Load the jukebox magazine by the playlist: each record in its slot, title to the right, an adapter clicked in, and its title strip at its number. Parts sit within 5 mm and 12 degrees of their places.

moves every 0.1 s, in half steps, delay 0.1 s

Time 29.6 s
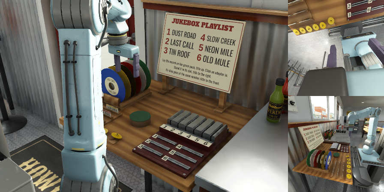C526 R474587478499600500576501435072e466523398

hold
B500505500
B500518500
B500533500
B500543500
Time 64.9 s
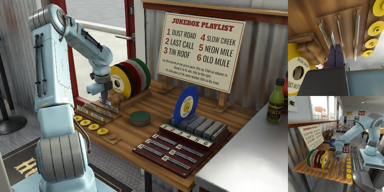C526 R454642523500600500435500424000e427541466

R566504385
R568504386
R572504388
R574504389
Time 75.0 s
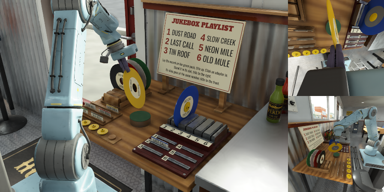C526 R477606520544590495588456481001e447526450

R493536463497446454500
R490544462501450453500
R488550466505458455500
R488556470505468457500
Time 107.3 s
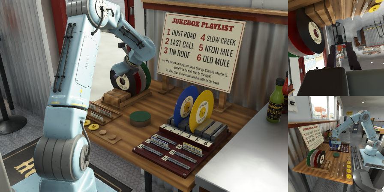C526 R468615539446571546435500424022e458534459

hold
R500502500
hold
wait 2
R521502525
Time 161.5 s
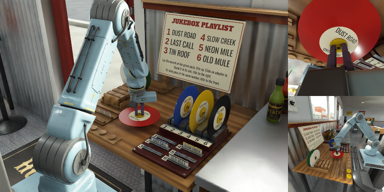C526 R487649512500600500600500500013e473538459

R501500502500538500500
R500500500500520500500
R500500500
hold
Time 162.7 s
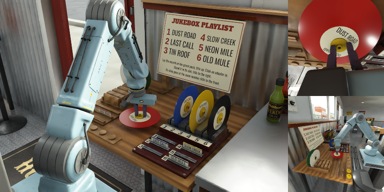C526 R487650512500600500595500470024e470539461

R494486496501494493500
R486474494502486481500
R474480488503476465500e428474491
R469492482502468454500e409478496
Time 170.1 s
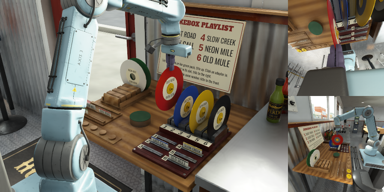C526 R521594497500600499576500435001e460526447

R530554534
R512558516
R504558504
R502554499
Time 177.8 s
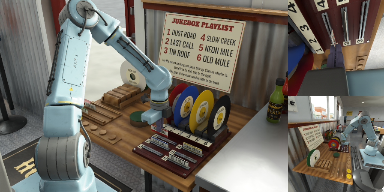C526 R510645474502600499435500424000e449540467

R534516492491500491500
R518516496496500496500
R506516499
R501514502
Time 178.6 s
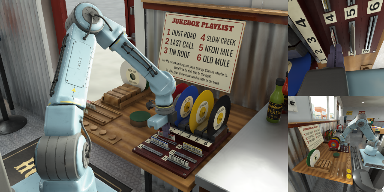C526 R515650473504600496435500424000e454544470

R503510501
R503510501
R501506502500500500500
hold
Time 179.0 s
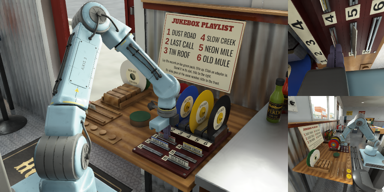C526 R515652473500600500435500424000e457544470

hold
R501502502500500500510
R501502502500500500507
hold
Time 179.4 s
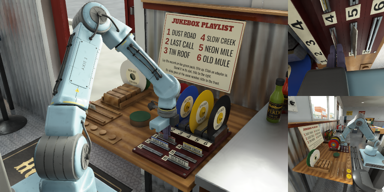C526 R515652473500600500435500424008e458544470

hold
R502482499
R503450501
R488438512504500503509
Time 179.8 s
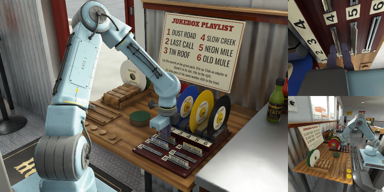C526 R516649473500600500435500424013e457543469

R465456529505500506500e463476480
R442466545507500510500
R419464558512500514500
R411458569515500517500
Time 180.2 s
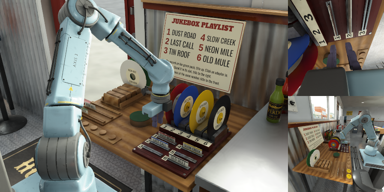C526 R503637482492600506435500424022e447535462

R413458577516500519500
R425460587517500521500
R437460598520500522500
R453462608521500523500e502508513
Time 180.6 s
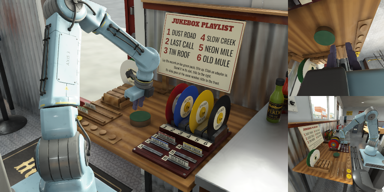C526 R488629498480596517435500424022e442531457

R465466614521500525500
R478470618521500525500
R487472623523500524500
R494474623523500524500
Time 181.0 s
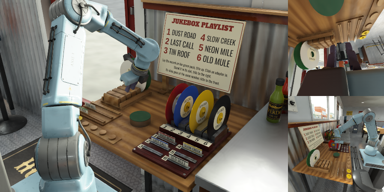C526 R481621523463588531435499424022e445535462

R496474623524500526500
R499476610521500523500
R499482588516500519500
R500488558512500512500
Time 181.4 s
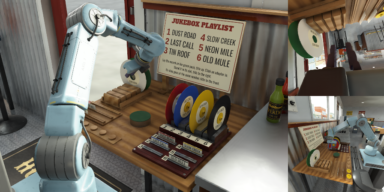C526 R479616547449575543435499424022e453544471

R502496526
hold
hold
hold
hold
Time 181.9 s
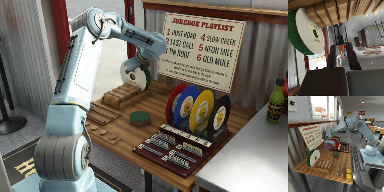C526 R479615553446571546435500424022e456548474

R521500525e513528518
R544502552501502502500e535554534
R554508565
R552504564
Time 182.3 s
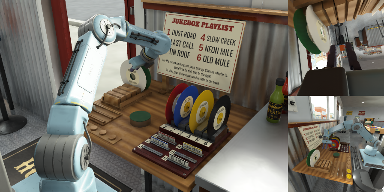C526 R487615562446571546435500424022e463557479

R546502557
R537504547
R516510532
R495522522
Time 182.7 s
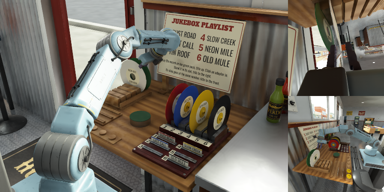C526 R494615571446571546435500424022e472569483

R480524514
R476522505
R482512500
R493504499
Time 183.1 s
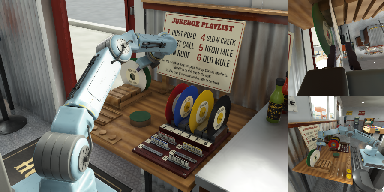C526 R490620574446570546435500424022e471572485

hold
R500500500500500500478
hold
hold
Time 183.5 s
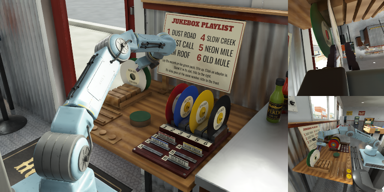C526 R490620574446570546435500424016e470572485

hold
hold
hold
hold
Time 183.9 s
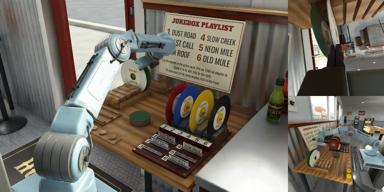C526 R490620574446570546435500424001e470572485

hold
R500478500
R500454500
R500434500
R500434496499498498500
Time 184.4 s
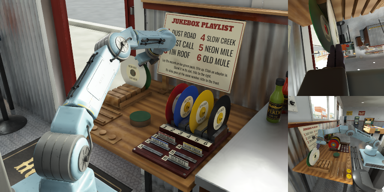C526 R490614573446570546435500424001e470570484

R498456465500490496500
R494482429500480491500e469436473
R490492398496468484500
R488492385495456476500
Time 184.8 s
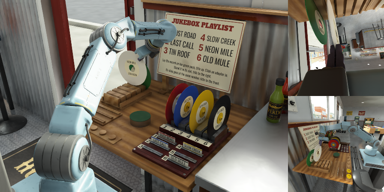C526 R489606560446575538446504416001e465556478

R490490404495444471500
R493490436491436469500
R496492464492434466500
R496492478495434467500
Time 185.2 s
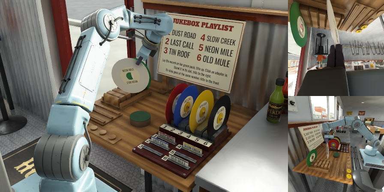C526 R487604545452586515483508402001e463549473

R493492481495434467500
R491496482494436465500
R488496479494436465500
R486498476494434465500
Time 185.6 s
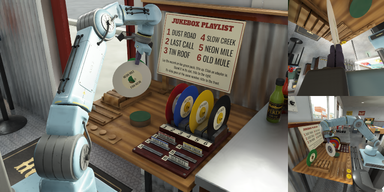C526 R486602540474596494533503406001e460548473

R486500471494434465500
R483500470495436467500e437468477
R483502466495434467500
R483506461494434465500
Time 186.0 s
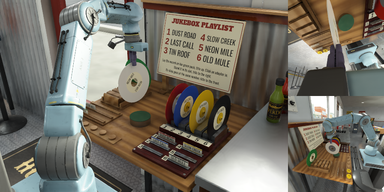C526 R482603533509598485576483437001e445540467

R486508458493436463500
R485514456495436462500
R484520454496436460500
R485524452497440457500
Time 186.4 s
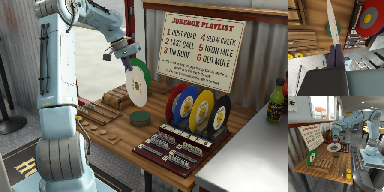C526 R480605524538592492588461474001e436532458

R483534453497444454500
R484542454499448453500
R483546461503458456500
R485548470505468462500
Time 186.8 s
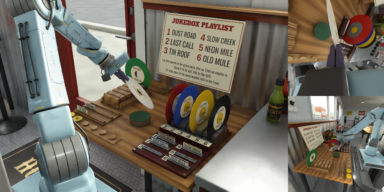C526 R477614513569571515571430509001e418528447

R485550474505474462500
R487544478506480468500
R490538485507486474500e383588516
R496536487506490477500e397594518
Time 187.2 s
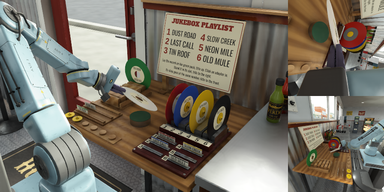C526 R475623509579554528552416515001e398539449

R496534487507492479500e410598516
R496532487508492480500e428592513
R496534488507492479500e456570515
R498542487508490476500e478560524
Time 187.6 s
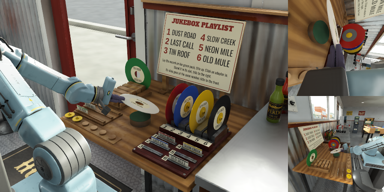C526 R474631506585539536536408513001e378559452

R499550485510488471500e478578533
R499540489508490476500e477572525
R498520496504494489500e490536512
Re499506503
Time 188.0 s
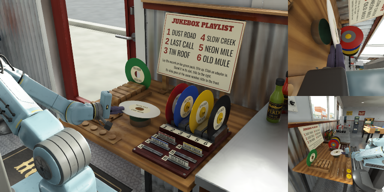C526 R474640504587520545518402510001e373575458

hold
hold
R500506500
R500516500
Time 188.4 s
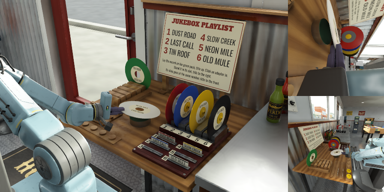C526 R474640504587521545518402510001e373575458

R500524500
R500524500
R500518500
R500508500500500500518
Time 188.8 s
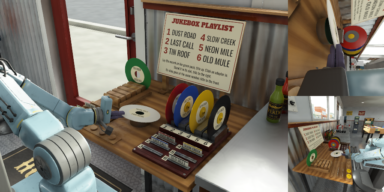C526 R473645504587521545518402510001e373579460

hold
R500500500
hold
hold
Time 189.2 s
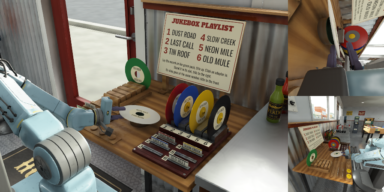C526 R474645504587521545518402510024e373579461

R500506500496500509500
R497514499490500521500e526458503
R496522497487500527500
R496528497484500530500
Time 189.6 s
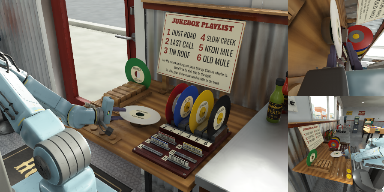C526 R473647504584531544528405514024e376575461

R498528496483500533500
R496528497484500530500
R496520497490500521500
R498508501496500509500
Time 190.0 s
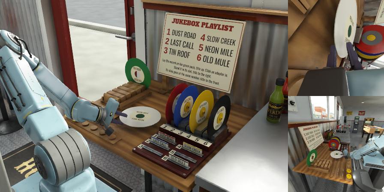C526 R472653503575554539548416525024e388562464

hold
hold
R497498499
R477486494497500504500e478488473
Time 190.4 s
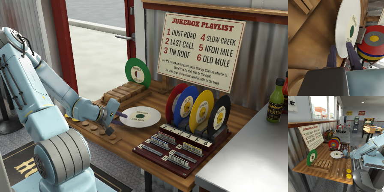C526 R472654503574556538549417526024e391560464

R457474490496500509500e460480451
R449474496492502515500e458482447
R455484509490502521500e455500455
R454488516489500523500
